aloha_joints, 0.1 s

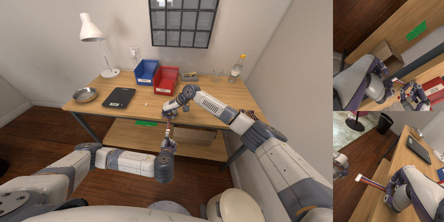R joints 66 13 -69 71 88 -67 -39, 565 63 736, -5 1 -100, 3 100 1, 0, tips 17 41 105, 20 50 106, 6 45 63, -10 43 56, -22 42 51. L joints 39 26 -87 126 -16 -98 -95, 457 54 732, 100 0 6, -6 0 100, 7, tips 18 -31 107, 18 -63 108, 7 -43 74, -10 -40 66, -21 -39 59. Torso joints 535. Head 8 46. Camera 127 11 1248, 69 10 -71, 15 -99 0
[0.682, 0.462, -1.523, 2.192, -0.278, -1.707, -1.653, 0.07, 0.018, -0.031, 0.107, 0.018, -0.063, 0.108, 0.007, -0.043, 0.074, -0.010, -0.040, 0.066, -0.021, -0.039, 0.059, 1.152, 0.234, -1.208, 1.246, 1.539, -1.169, -0.683, 0.00, 0.017, 0.041, 0.105, 0.020, 0.050, 0.106, 0.006, 0.045, 0.063, -0.010, 0.043, 0.056, -0.022, 0.042, 0.051, 0.535, 0.147, 0.796]

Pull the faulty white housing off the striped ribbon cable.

[0.683, 0.465, -1.520, 2.183, -0.272, -1.696, -1.651, 0.07, 0.018, -0.031, 0.107, 0.018, -0.063, 0.107, 0.007, -0.043, 0.075, -0.010, -0.040, 0.066, -0.021, -0.039, 0.059, 1.138, 0.227, -1.215, 1.219, 1.538, -1.164, -0.704, 0.00, 0.021, 0.063, 0.090, 0.024, 0.031, 0.091, 0.006, 0.045, 0.064, -0.010, 0.043, 0.056, -0.022, 0.042, 0.051, 0.534, 0.147, 0.796]
